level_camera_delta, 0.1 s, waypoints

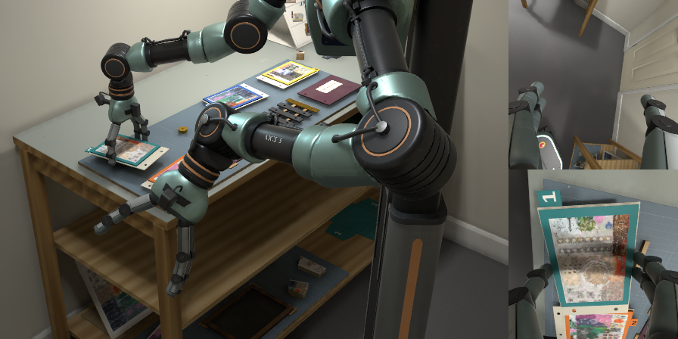R -305 958 1622, 0 100 2, 46 -2 89, 106, tips 0 -63 146, 12 60 147, -12 60 147. L -167 727 907, -56 77 -29, -79 -40 47, 126, tips 0 75 145, 12 -74 147, -12 -74 147. Base. Camera 1008, 1 53 85, 100 -1 0

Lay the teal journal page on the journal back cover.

R541469516499431499485t500511501i500492501m500492501 L501500500500500500500 B500500500
